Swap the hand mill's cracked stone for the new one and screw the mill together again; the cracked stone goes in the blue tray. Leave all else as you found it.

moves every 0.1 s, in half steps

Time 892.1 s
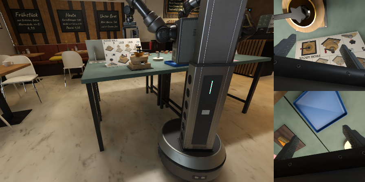C523 R607507575500600500400500506110e655418527 L486497559500600500400500506110e486422495

hold
R500496500 L500496500
R500488500e500488500 L500488500e500488500
R500476500e500474500 L500476500e500474500
R500462500e500460502 L502462500e498462500
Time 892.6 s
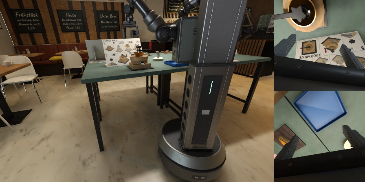C523 R607505575500600500400500506110e655416527 L486495559500600500400500506110e486420495

R500452498e500454500 L502452498e500454500
R500442498e500450496 L500442498e506448498
R502444500e500452496 L500442500e506448498
R502448500e500452498 L500448500e504452500
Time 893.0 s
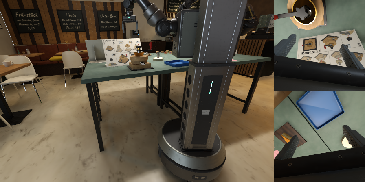C523 R607494575500600500400500506110e655406526 L486484559500600500400500506110e487410495

R502456500e500454500 L502454500e500456500
R500454500e500454500 L500456500e500454500
R500454500e500454500 L500454500e500454500
R500456500e500456502 L500456500e498456500
